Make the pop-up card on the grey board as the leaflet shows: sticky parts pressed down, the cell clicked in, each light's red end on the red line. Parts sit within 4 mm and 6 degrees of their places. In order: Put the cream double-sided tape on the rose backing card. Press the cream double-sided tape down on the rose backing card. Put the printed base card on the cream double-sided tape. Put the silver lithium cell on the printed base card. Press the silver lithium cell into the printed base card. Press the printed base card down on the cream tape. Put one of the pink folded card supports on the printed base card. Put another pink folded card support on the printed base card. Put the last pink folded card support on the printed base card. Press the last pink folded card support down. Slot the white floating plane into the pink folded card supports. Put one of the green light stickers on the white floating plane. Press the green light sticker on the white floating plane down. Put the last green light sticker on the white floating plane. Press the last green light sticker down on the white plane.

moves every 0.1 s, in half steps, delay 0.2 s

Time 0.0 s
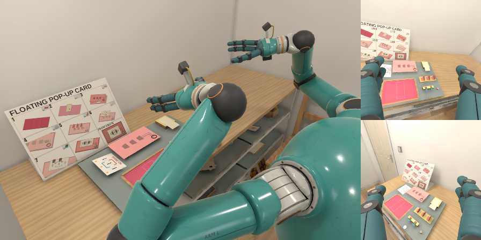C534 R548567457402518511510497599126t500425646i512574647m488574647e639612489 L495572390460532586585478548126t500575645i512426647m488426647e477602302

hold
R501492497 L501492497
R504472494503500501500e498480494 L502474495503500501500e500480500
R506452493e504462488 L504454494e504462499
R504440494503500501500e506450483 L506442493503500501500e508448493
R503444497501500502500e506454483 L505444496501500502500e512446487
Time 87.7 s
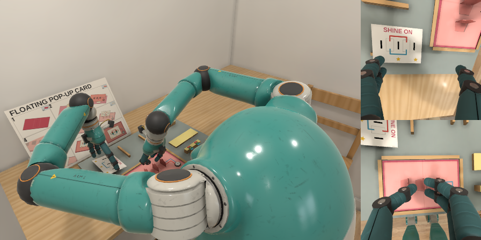C534 R470651411479593529569493572012t500484646i512514646m488514647e522591454 L426650411510599493572488432126t500574646i512427647m488427646e420602338

R574502568492496494500 L493540542495504524500
R574500568492496494500 L497540518
R574500568491498496500 L498526503500500503500
R572500567491498496500
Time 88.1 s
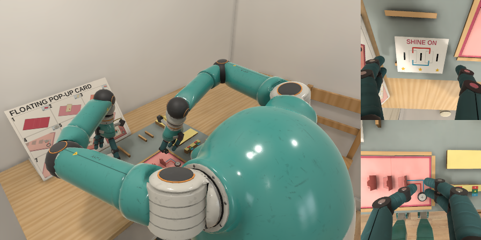C534 R486651426481595523567495574012t500484646i512514646m488514647e541591469 L423657423488598488571500430126t500574646i512427647m488427646e427600355

R574500568492496494500
R572500567492496494500e616476520
R564502558492498497500e606476510
R551502546494498498500
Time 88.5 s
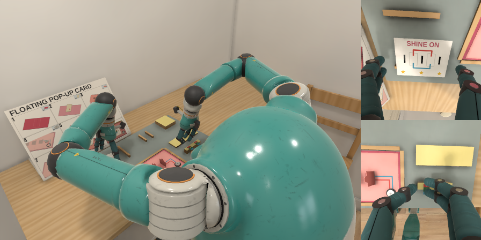C534 R502651441483597517565498576012t500484646i512514646m488514647e567588478 L423659424487598488571501429126t500574646i512427647m488427646e427602356

R528500526
hold
R500500500
hold
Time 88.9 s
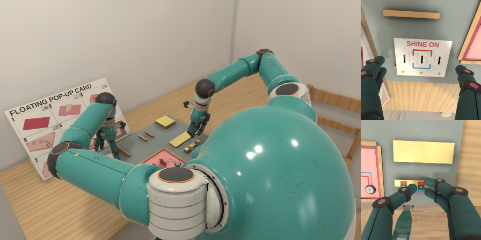C534 R511651449483598514564500577012t500484646i512514646m488514647e585584479 L423659424487598488571501429126t500574646i512427647m488427646e427602356

L501496498
L501476498
L495460496
L480472483
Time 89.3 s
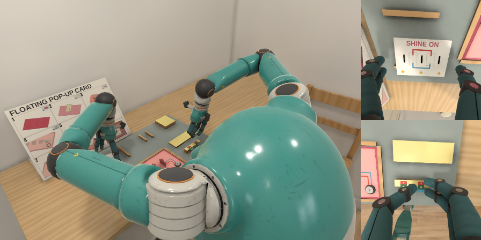C534 R511651449484598514564500577012t500484646i512514646m488514647e585584479 L423659423487598488571501429126t500574646i512427647m488427646e427602356

L467500468
L474526475499500502500
L489536492
L500526500
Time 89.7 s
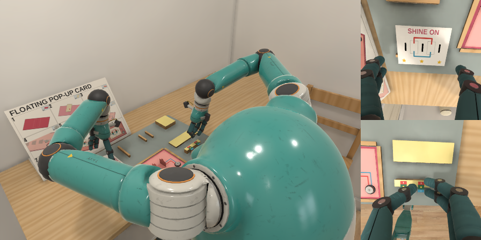C534 R511651449484598514564500577012t500484646i512514646m488514647e585584479 L418655419487598488571501430126t500574646i512427647m488427646e425599352

hold
hold
hold
L499512502501500498500
L500522503
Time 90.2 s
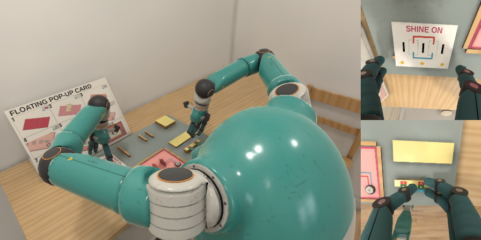C534 R511651449484598514564500577012t500484646i512514646m488514647e584584479 L418659419486598488571501429126t500574646i512427647m488427646e425601351

L502526501
L500522500
L498522499
L500520500
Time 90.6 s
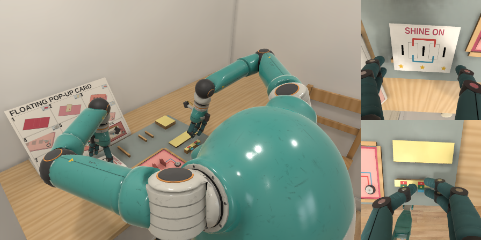C534 R511651449484598514564500577012t500484646i512514646m488514647e584584479 L418663419487598489571501429126t500574646i512427647m488427646e425603351

L500512500
hold
hold
Lt500495500i500505500m500505500
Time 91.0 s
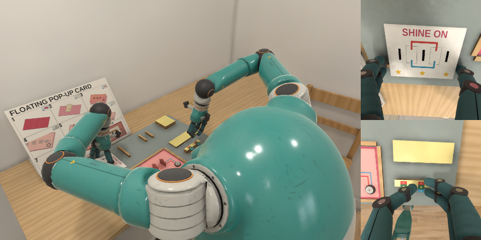C534 R511651449484598514564500577012t500484646i512514646m488514647e584584479 L418667419487598488571501429126t500574646i512427647m488427646e425605351

hold
Li500505500m500505500
Lt500498500i500501500m500501500
Lt500500501m500501500
Lt500498500i500501500m500501500
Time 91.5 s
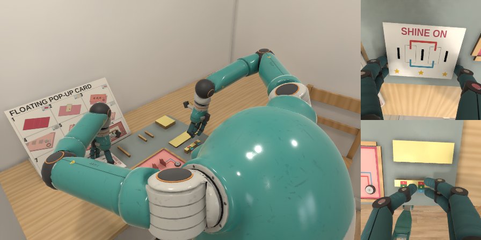C534 R511651449484598514564500577012t500484646i512514646m488514647e584584479 L418667419487598489571501429121t500570646i512431647m488432647e425605351

Lt500501500
Lt500500499
Li500501500m500502500
Lt500499500
Li500501500
Lt500498500i500501500
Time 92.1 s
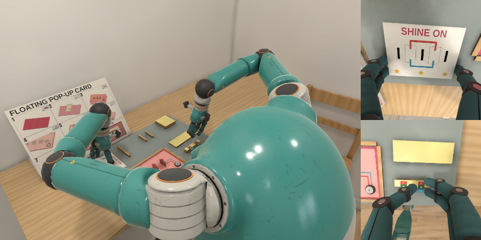C534 R511651449484598514564500577012t500484646i512514646m488514647e584584479 L418667419487598489571501429119t500570645i512433647m488434647e425605351

hold
Li500501500m500502500
hold
L500498500
L500492500m500501501
L500488500
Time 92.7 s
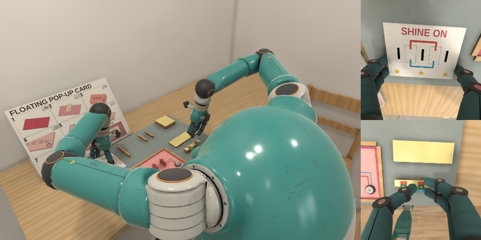C534 R511651449484598514564500577012t500484646i512514646m488514647e584584479 L418667419487598489571501429118t500569645i512434647m488434646e425605351

L500488500
L500492500
hold
hold
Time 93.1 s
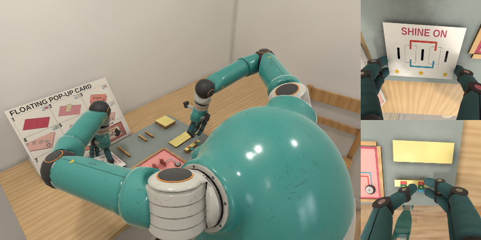C534 R511651449484598514564500577012t500484646i512514646m488514647e584584479 L418664419487598489571501429118t500569645i512434647m488434647e425604351

L500500500
Lt500498501
Rt500498501i500503501m500503501
Rt500483505i500518505m500517504
Rt500465506i500536505m500539505
Rt500448500i500551500m500551500
Rt500458496i500542496m500542496
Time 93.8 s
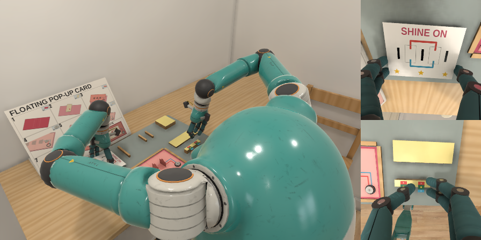C534 R511651449484598514564500577028t500476649i512522649m488522649e584584479 L418664419487598489571501429118t500569645i512434647m488434647e425603351

Rt500473494i500530494m500528494
Rt500487496i500515496m500514496
hold
hold
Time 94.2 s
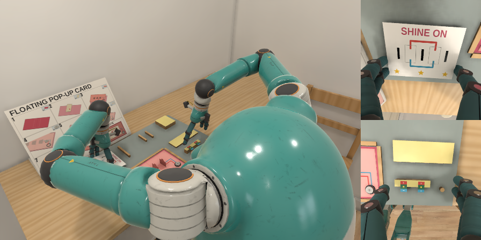C534 R511651449484598514564500577123t500429647i512570648m488570648e584584479 L418664419487598489571501429118t500569645i512434647m488434647e425603351

hold
R501508498491500488500t500508500i500491500m500492500 L500478500
R501516498483498480500t500512500i500488500m500488500 L506460499500496500500
R501516498481498478500i500488500m500489500 L524458495503480500500
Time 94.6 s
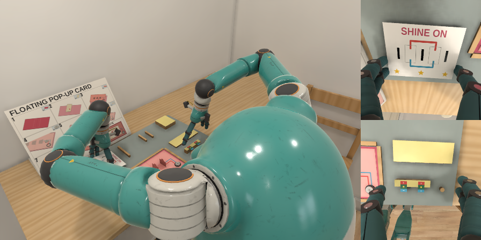C534 R511651449485598513564500577126t500425646i512574646m488574647e584584479 L418664419487598488571501429118t500569645i512434647m488434647e425603351

R502516497484498481500t500509499i500489499m500490499 L547470491504464498500
R501510498491498488500t500507500i500489500m500489500 L558482489506454499500e496494495
Rt500506500i500488500m500489500 L562494487507450500500e496496495
Rt500506500i500487500m500488500 L562500487507450500500e498504496
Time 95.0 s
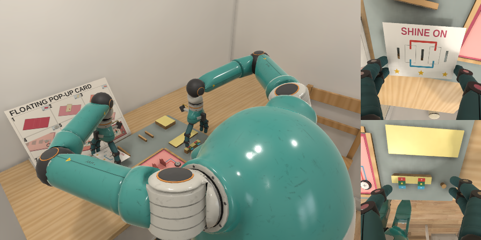C534 R512655448499600501563500578103t500439646i512558647m488559647e580586479 L425656418489599489583502444118t500569645i512434647m488434647e424601350

Rt500506500i500488497m500489498 L564502488506450499500e500500497
Rt500507500i500488492m500489494 L564500488506448499500e498492499
Rt500508499i500487485m500488488 L564500488506448499500e498496499
Rt500509499i500489487m500487486 L565502487506448499500
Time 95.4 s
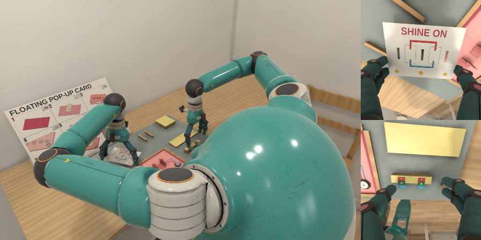C534 R512655448500600500562500578081t500446646i512543645m488545646e579587479 L439656415493599490597505478118t500569645i512434647m488434647e423600349

Rt500509495i500490491m500489489 L564500488506450499500
Rt500510491i500490496m500490494 L562500487507450500500
Rt500510488i500490499m500490498 L562502487507450500500
Rt500512488i500488500m500488500 L564500488507448500500
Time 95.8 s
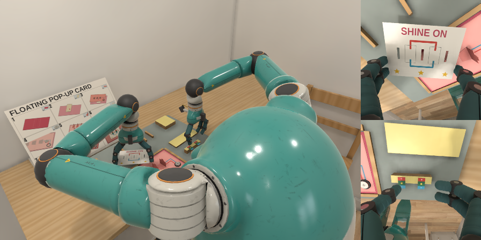C534 R511655448500600500562500578056t500457643i512529631m488530632e579587479 L453656413496600493598505516118t500569645i512434647m488434647e424601349

Rt500510492i500495500m500495500 L564500488506448499500
Rt500508496i500495500m500495500 L564500488507450498500e508498513
Rt500506499m500497500 L558504489506452499500e506490515
Rt500505500 L544514491504464501500
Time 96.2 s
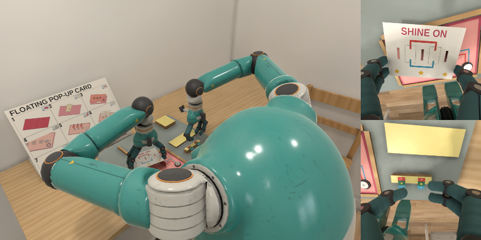C534 R512655448500600500562500578032t500470630i512519631m488520631e579587479 L467656410497600497585504552118t500569645i512434647m488434647e425604351

Rt500508500m500498500 L528526493503478500500
L511518498
R500498500t500506500 L503506500
Rt500500499i500499500m500499500
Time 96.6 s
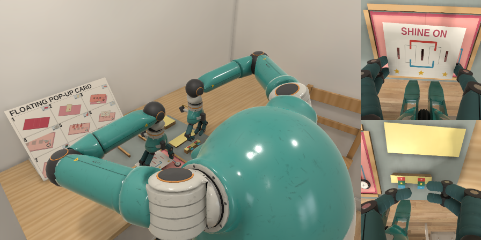C534 R512655448500600500562500578023t500477630i512517631m488517631e579587479 L475659408498600499571502571118t500569645i512434647m488434647e427605353

Rt500501498i500497499m500497499
Rt500500499i500499499m500499499
Rt500504499i500498499m500497499 L500500503500498497500
Rt500502501i500501501m500501501 L501502506
Rm500501501
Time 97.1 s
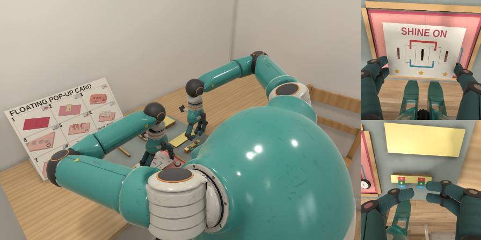C534 R512655448500600500562500578018t500481629i512515630m488515630e579587479 L475659408498600499571502571118t500569645i512434647m488434647e427605353

L500504500
Ri500501500m500501500 L500506500
L500508500
L500506500
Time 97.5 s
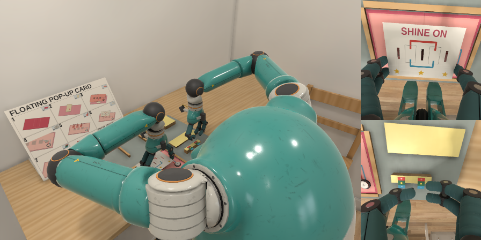C534 R512655448500600500562500578016t500482629i512516631m488516631e579587479 L475660409499600499570501571118t500569645i512434647m488434647e427606354

L500506500
hold
hold
hold
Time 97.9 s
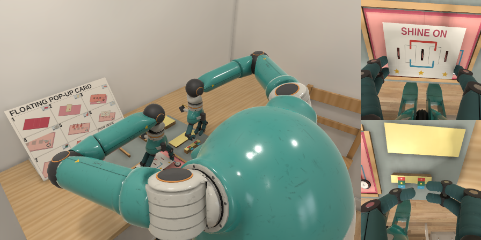C534 R512655448500600500562500578017t500482630i512516631m488516631e579587479 L475661409499600499570501571118t500569645i512434647m488434647e427607353

L500502500t500497501i500503501m500503500
L500504500t500496501i500504501
L500506500m500504501
L500506500t500497501i500503501m500502501
L500504500t500499500i500501500m500501500
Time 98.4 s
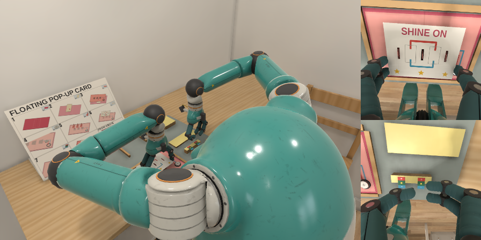C534 R512655448500600500562500578017t500482630i512517631m488516631e579587479 L475662409499600499570501571117t500569646i512434647m488434646e427607353

Lt500501500i500499500m500499500
Lt500502500i500497500m500498500
Lt500504500i500496500m500496500
Lt500505500i500495500m500495500
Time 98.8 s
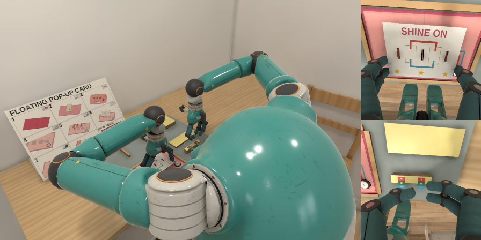C534 R512655448500600500562500578017t500482630i512517631m488516631e579587479 L475663409499600499570501571118t500569645i512434647m488434646e427607353

Li500495500m500494500
Lm500496500
Li500498500
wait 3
R478504483 L500480500499500502500
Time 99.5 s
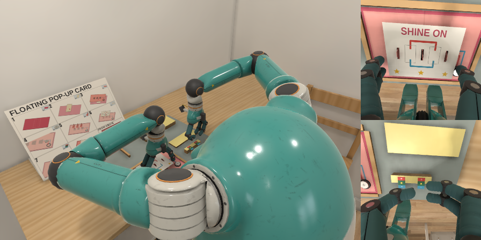C534 R512655448500600500562500578017t500482630i512517631m488516631e579587479 L475663409499600499570501571126t500575645i512426646m488426646e427607353

R457508467 L500460500t500495500i500505500m500505500
R456520469501498498500 L497442498502502501500t500487500i500512500m500513500
R470532477 L492436494504508498500i500512500
R487524488 L478452483509522494500t500490500i500511500m500512500
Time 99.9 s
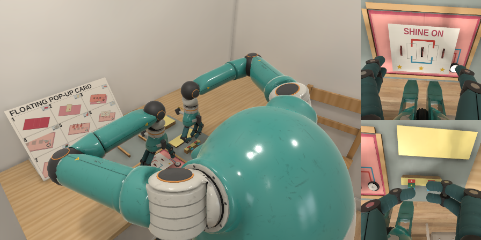C534 R507656445500600500562500578017t500482630i512517631m488516631e573588479 L476658409498600499570502571126t500574645i512427647m488427646e427605354

R498510496 L462476471514538488500t500493500i500511500m500512500
L451494463516546485500t500494500i500511500m500512500
L448500463518546483500t500495500i500511500m500512500
L451500465518546483500t500494500i500511500m500512500
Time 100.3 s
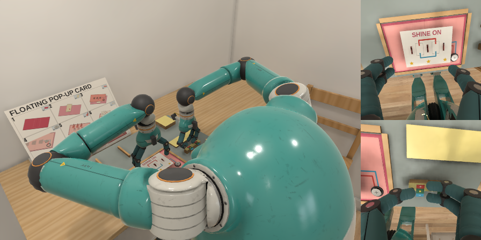C534 R503660442501600500562499579017t500482630i512517631m488516631e567592478 L469648405505600507583492555098t500559646i512444647m488445647e422600346

L450500467518548483500t500493500i500512500m500512500
L450500467518548483500t500492500i500512500m500512500
L451502465519548484500t500491500i500512500m500512500
L451502465519548484500t500491500i500512500m500512500
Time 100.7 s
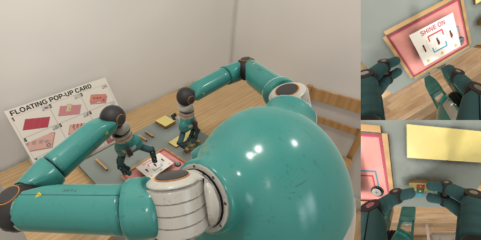C534 R503660442500600500562499579017t500482630i512517631m488516631e568592478 L459648397521596516595476521077t500552646i512457647m488459647e416602323

L450500467518546483500t500491500i500512500m500512500
L450500467518546483500t500491500i500512500m500512500
R499500502 L450502467518548483500t500489500i500513500m500512500
L448502469519548484500t500488500i500513500m500512500
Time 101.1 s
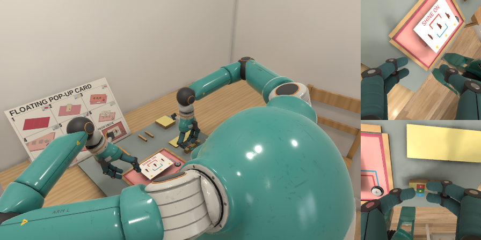C534 R503660441500600500562499579017t500482630i512517631m488516631e568592478 L449648391537591519593465489057t500543646i512469647m488470647e416603307

L448500469519548484500t500488500i500513500m500512500
L453500469516546485500t500487500i500506500m500506500
L459502474515540486500t500487500i500506500m500506500
L476502485510524493500t500487500
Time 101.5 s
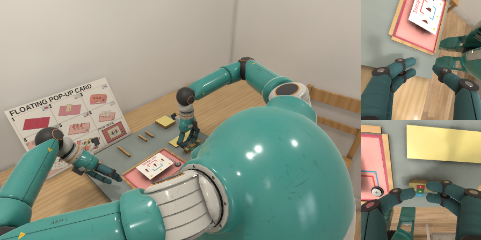C534 R503660442500600500562499579017t500482630i512517631m488516631e568592478 L437648383556582515575458449027t500529646i512485647m488485647e417605301

Lt500498499i500503499m500502499
L500500500t500496498i500506498m500505498
Lt500497500i500501500m500501500
Lt500493499i500503499m500503499
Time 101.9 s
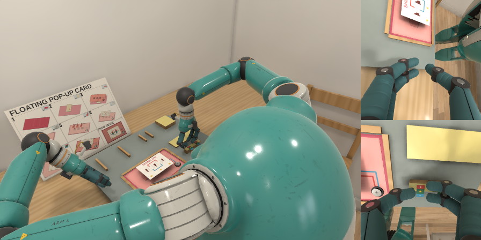C534 R503660442500600500562499579017t500482630i512517631m488516631e568592478 L433648380561578511565458436011t500517646i512489647m488489646e418607302

Lt500491497i500505498m500505498
Lt500499500i500499500m500499500
R497508500499500502500 Lt500500501i500499500m500499500
R495516504 Lt500498500i500501500m500501500
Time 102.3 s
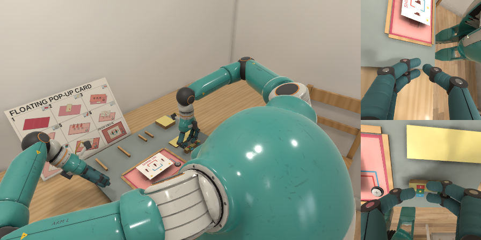C534 R503660442501600500562499579017t500482630i512517631m488516631e568592478 L433648380561578511565458436000t500510644i512493645m488493645e418607302

R494520505 Lt500493497i500505498m500505498
R496520502 Lt500500501i500498501m500498501
R500514500
Lm500495502
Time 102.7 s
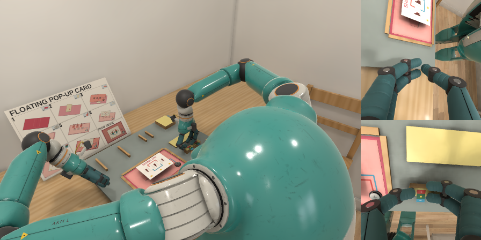C534 R502663442500600500562500579017t500482630i512517631m488516631e567594478 L433648380561578511565458436000t500507643i512494645m488494645e418607302

hold
Rt500504501i500495500m500495500
hold
Rt500504501m500495500
Rt500504500i500495500m500500499
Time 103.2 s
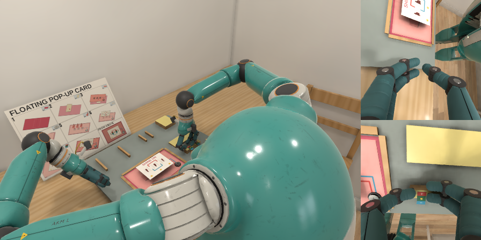C534 R502664442499600500562501579016t500483629i512516631m488516631e567594478 L433648380561578511565458436004t500511646i512490646m488490646e418607302

Ri500495500
Rt500498500i500495500
Ri500495500
Rt500499500i500500499
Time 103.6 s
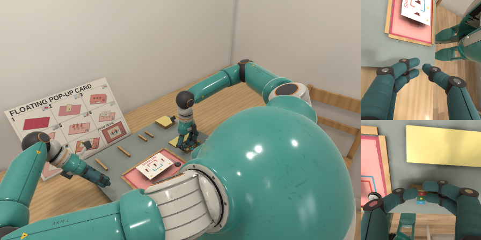C534 R502664442499600500562501579008t500487629i512510631m488515631e567594478 L433648380561578511565458436004t500511646i512490646m488490646e418607302

Rt500501500i500500499m500498500
Rt500502500
R500500500
R500492500
R500486500m500498499
